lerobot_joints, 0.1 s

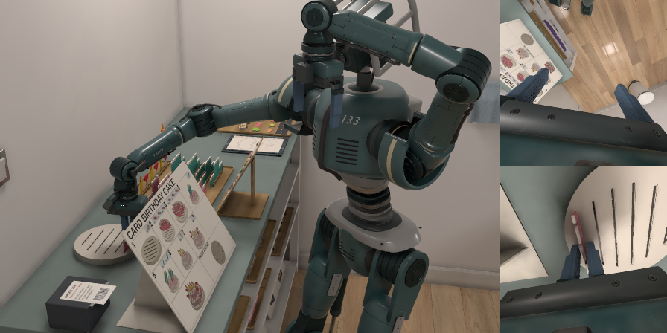R joints 67 49 -78 65 -101 78 -30, 540 -390 50, 0 0 -100, 71 -71 0, 13. L joints 160 35 -114 96 -34 106 -123, 314 161 540, 0 0 -100, 0 100 0, 110. Torso joints 481. Base. Camera 1125 1148 1001, -50 -76 -42, -84 55 -1
{"right_j1.pos": 66.8, "right_j2.pos": 48.9, "right_j3.pos": -78.4, "right_j4.pos": 64.7, "right_j5.pos": -101.0, "right_j6.pos": 78.1, "right_j7.pos": -29.6, "right_grip.pos": 12, "left_j1.pos": 159.6, "left_j2.pos": 35.3, "left_j3.pos": -113.6, "left_j4.pos": 96.3, "left_j5.pos": -33.8, "left_j6.pos": 105.7, "left_j7.pos": -123.0, "left_grip.pos": 100, "t1.pos": 481.4, "forward.pos": 0.0, "left.pos": 0.0, "turn_left.pos": 0.0}

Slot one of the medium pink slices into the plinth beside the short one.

{"right_j1.pos": 67.5, "right_j2.pos": 49.5, "right_j3.pos": -78.1, "right_j4.pos": 65.7, "right_j5.pos": -100.8, "right_j6.pos": 79.1, "right_j7.pos": -29.3, "right_grip.pos": 12, "left_j1.pos": 159.6, "left_j2.pos": 35.4, "left_j3.pos": -113.6, "left_j4.pos": 96.3, "left_j5.pos": -33.8, "left_j6.pos": 105.7, "left_j7.pos": -123.0, "left_grip.pos": 100, "t1.pos": 481.4, "forward.pos": -0.1, "left.pos": 0.0, "turn_left.pos": 0.0}
